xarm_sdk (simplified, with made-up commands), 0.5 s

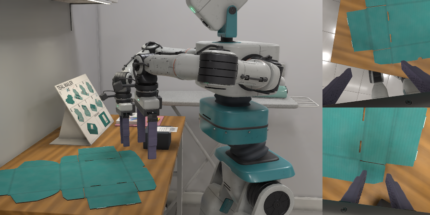R 401 -241 47, 0 8 -100, 3 -100 -8, 50. L 389 143 151, 0 -7 -100, 3 -100 7, 128. Base. Camera 611 1243 519, -23 -95 -21, -97 24 0
right.set_servo_cartesian([401.4, -241.2, 47.3, -175.3, -0.2, 1.9])
right.set_gripper_position(329)
left.set_servo_cartesian([389.2, 143.0, 150.5, 176.0, 0.3, 2.0])
left.set_gripper_position(850)
base.move(0.0, 0.0, 0.0)

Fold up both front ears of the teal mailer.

right.set_servo_cartesian([401.4, -241.5, 47.1, -175.3, -0.2, 1.9])
left.set_servo_cartesian([389.4, 125.3, 68.9, 175.4, -0.2, 2.0])
left.set_gripper_position(601)
